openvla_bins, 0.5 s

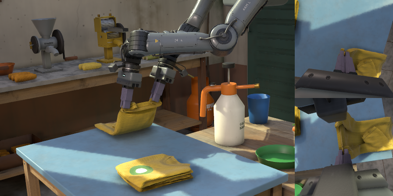R 28 1 1686, -32 95 -3, -57 -17 81, 5. L -81 25 1620, -15 98 10, -56 -17 81, 4. Base. Camera 1337, -6 -97 -24

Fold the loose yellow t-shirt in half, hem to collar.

128 128 128 128 128 128 0 128 128 128 128 128 128 0 149 76 128
